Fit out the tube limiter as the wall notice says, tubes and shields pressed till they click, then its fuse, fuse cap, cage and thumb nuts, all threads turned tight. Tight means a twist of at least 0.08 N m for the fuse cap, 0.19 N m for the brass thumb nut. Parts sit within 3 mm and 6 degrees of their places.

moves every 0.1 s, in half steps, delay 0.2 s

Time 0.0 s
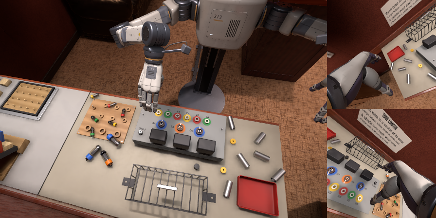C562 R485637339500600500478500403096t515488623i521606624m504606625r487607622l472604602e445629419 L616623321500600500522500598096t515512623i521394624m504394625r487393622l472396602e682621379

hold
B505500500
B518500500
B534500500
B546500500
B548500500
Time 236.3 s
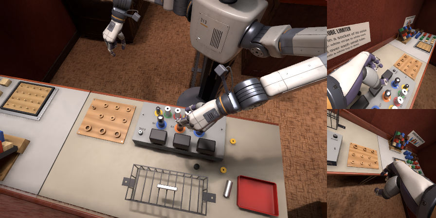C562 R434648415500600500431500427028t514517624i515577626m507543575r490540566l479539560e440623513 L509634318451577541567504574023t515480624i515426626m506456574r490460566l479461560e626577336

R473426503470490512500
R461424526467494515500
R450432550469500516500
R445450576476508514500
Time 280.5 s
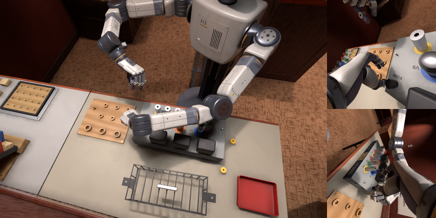C562 R459661368496586448597491478012t515527625i515566625m507543574r490541566l479539559e431634474 L454687333486599494553503415034t508476623i523427625m507427625r490460566l478461560e547656336

L528504489t508503501
L522504480t505506501
L512504473t502508501
L505502470t499509501
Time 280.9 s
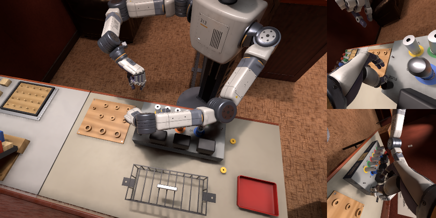C562 R459661368496586448597491478012t515527625i515566625m507543574r490541566l479539559e431634474 L459687333486599494553503415030t519472624i523427625m507427625r490460566l478461560e551659334

L491502471t496509501
L483502477t493509501
L474500484t490506500
L470500495t489501499
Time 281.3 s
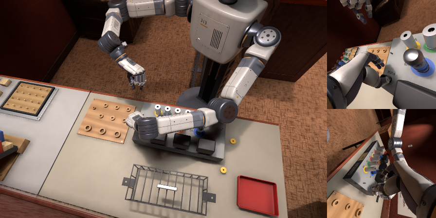C562 R460661368496586448597492478012t515527625i515566625m507543574r490541566l479539559e431634474 L459688328486599495553503415040t523483625i523427625m507427625r490460566l478461560e550657334

L473498509t491496499
L479498518t495493499
L489498524t499493500
L499500527t502492500
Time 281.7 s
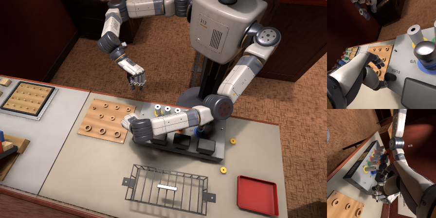C562 R459661368496586448597491478012t515527625i515566625m507543574r490541566l479539559e431634474 L454688329486599494553503415042t510485624i523427625m507427625r490460566l478461560e545654336

L510500525t504493500
L518502520t507494500
L526502510t508497500
L529504502t508500501
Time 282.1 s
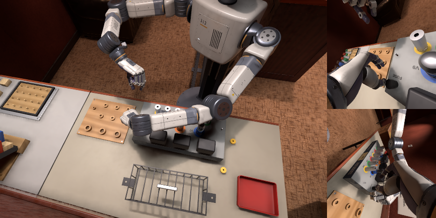C562 R459661368496586448597491478012t515527625i515566625m507543574r490541566l479539559e431634474 L455687333486599494553503415033t509475623i523427625m507427625r490460566l478461560e547656336

L528502489t506503501
L520504480t504505501e521500484
L512502473t502507501
L503502469t499508501
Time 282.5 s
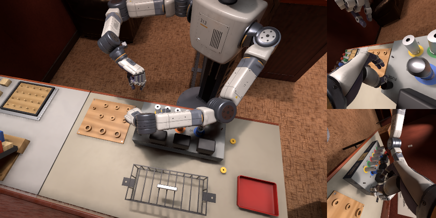C562 R459661368496586448597491478012t515527625i515566625m507543574r490541566l479539559e431634474 L459687333486599494553503415029t519472624i523427625m507427625r490460566l478461560e551659334

L492502469t495510501
L482502474t492510501
L474502484t489509501
L472502496t488502500
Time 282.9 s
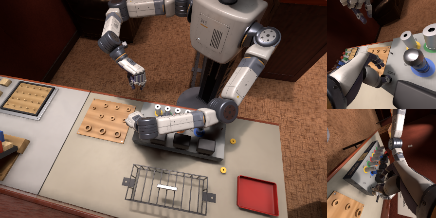C562 R460661368496586448597492478012t515527625i515566625m507543574r490541566l479539559e431634474 L459687328486599495553503415039t524482625i523427625m507427625r490460566l478461560e550656333

L480500503t491497499
Lt495494499
Lt498493500
Lt501494500
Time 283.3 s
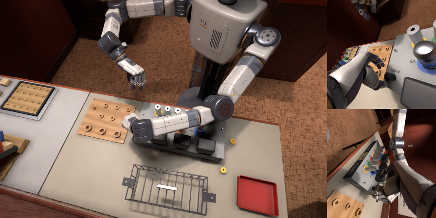C562 R459661368496586448597491478012t515527625i515566625m507543574r490541566l479539559e431634474 L455688328486599495553503415042t510484624i523427625m507427625r490460566l478461560e546654335

Lt503494500
Lt504494500
Lt504494500
L499500502t505494499
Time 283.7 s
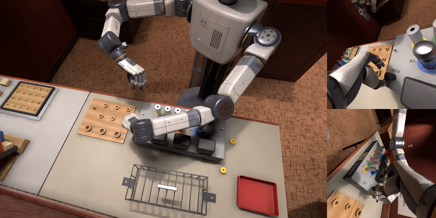C562 R459661368496586448597491478012t515527625i515566625m507543574r490541566l479539559e431634474 L455688327486599494553503415038t510481625i523427625m507427625r490460566l478461560e546654335

Lt506494499
hold
L498500506t506495499
L497500509t507495500
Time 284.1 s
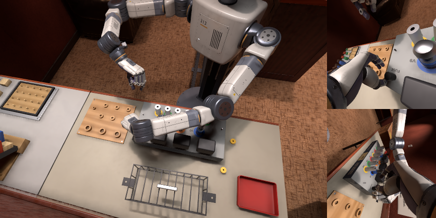C562 R459661368496586449597491478012t515527625i515566625m507543574r490541566l479539559e431634474 L455688327486599494553503415037t512480624i523427625m507427625r490460566l478461560e546653335

L493500512
L490500516t508494500
L492500516t508492499
L498500516t509492499
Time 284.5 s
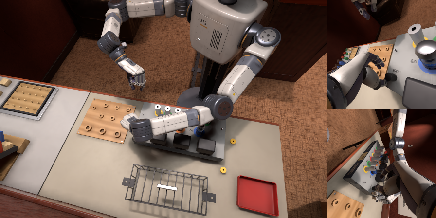C562 R459661368496586449597491478012t515527625i515566625m507543574r490541566l479539559e431634474 L454688328486599494553503415038t512481624i523427625m507427625r490460566l478461560e545653336

L503502516
L505502515t508498500
L507502511
L508502507t504504501
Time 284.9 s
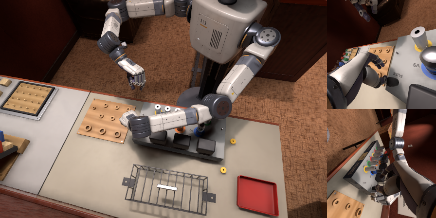C562 R459661368496586448597491478012t515527625i515566625m507543574r490541566l479539559e431634474 L453688332486599494552503415029t518472623i523427625m507427625r490460566l478461560e545654337

L511504506t502505501
L512504507t501507501
L513502505t500508501
L513502500t499508501
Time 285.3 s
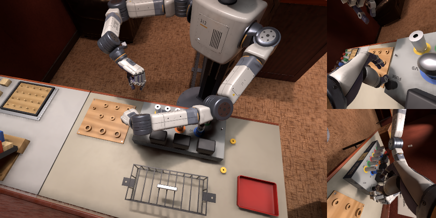C562 R459661368496586448597491478012t515527625i515566625m507543574r490541566l479539559e431634474 L455688333486599494553503415030t519473624i523427625m507427625r490460566l478461560e547656336

L514502497t499508501
L517502495t498509501
L515502493t497510501
L512502490t497510501
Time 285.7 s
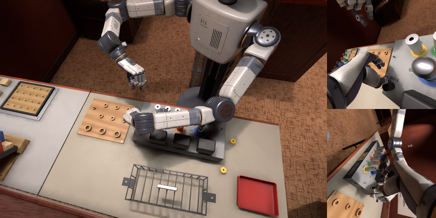C562 R459661368496586448597491478012t515527625i515566625m507543574r490541566l479539559e431634474 L457688334486599494553503415032t519475624i523427625m507427625r490460566l478461560e549658335

L512502485t497510501
L511502483t496511501
L510504478t495512501
L506502479
